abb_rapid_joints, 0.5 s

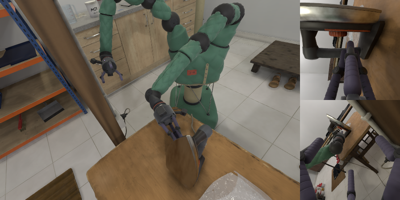R joints 67 20 20 99 80 81 39, 431 -495 819, 89 46 -7, 42 -86 -29, 102. L joints -36 87 27 16 71 -74 -111, 754 -151 750, 87 48 -11, 25 -62 -74, 15. Torso joints 28. Camera 1012 -160 1227, -69 -18 -70, -12 98 -14
T_ROB_R: MoveAbsJ [67.0,20.5,20.3,99.1,80.4,81.2,38.9], vmax, fine, tool0;
T_ROB_R: g_MoveTo 102.0;
T_ROB_L: MoveAbsJ [-35.6,87.2,27.4,16.2,70.5,-73.6,-111.1], vmax, fine, tool0;
T_ROB_L: g_MoveTo 14.9;
Set_torso [27.5];

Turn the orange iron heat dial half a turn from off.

T_ROB_R: MoveAbsJ [67.0,20.4,20.3,99.2,80.4,81.3,38.9], vmax, fine, tool0;
T_ROB_L: MoveAbsJ [-31.3,92.4,18.6,18.4,67.2,-69.4,-110.9], vmax, fine, tool0;
